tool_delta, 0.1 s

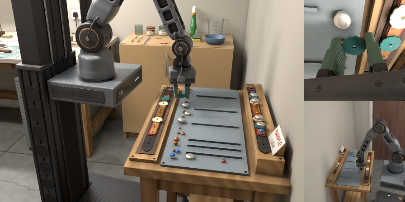R 111 480 1150, 1 100 1, -100 1 -6, 33. Base. Camera 528, 0 41 91, 100 1 0

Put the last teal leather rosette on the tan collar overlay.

R544527500500501500491 B500500500
